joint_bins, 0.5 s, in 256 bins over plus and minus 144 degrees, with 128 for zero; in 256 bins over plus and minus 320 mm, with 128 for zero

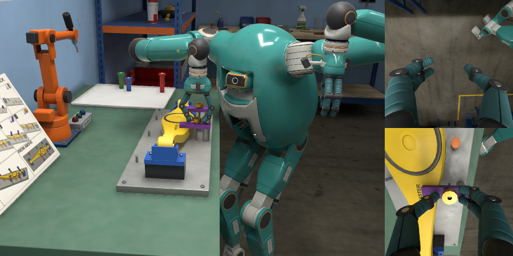R joints 108 32 -66 110 91 -98 -38, 377 36 903, -1 0 -100, -76 65 0, 37, tips 0 -27 145, 12 26 147, -12 26 147. L joints 117 131 -75 122 -65 102 -119, 296 464 1034, 0 -1 -100, -76 -65 1, 59, tips 0 39 145, 12 -38 147, -12 -38 147. Torso joints 402. Base. Camera 1238 979 1330, -63 -70 -34, -75 66 3

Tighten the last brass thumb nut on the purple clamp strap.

128 128 128 127 128 128 75 75 128 128 128 128 128 128 128 128 128 128 128 128 128 128 128 128 122 128 128 128 128 128 128 128 128 128 128 128 128 128
